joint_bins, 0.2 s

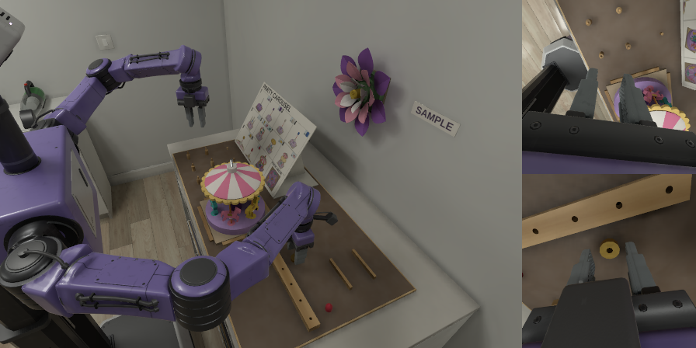R joints 95 41 76 75 -55 -96 -110, 601 -266 45, 0 0 -100, 16 99 0, 43. L joints 117 51 83 98 -26 -127 -30, 492 229 253, 0 0 -100, 84 -55 0, 30. Torso joints 741. Camera 280 -686 755, 35 70 -63, 89 -45 -1

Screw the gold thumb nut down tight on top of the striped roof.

124 127 126 126 124 135 125 115 128 128 128 128 128 128 128 82 128
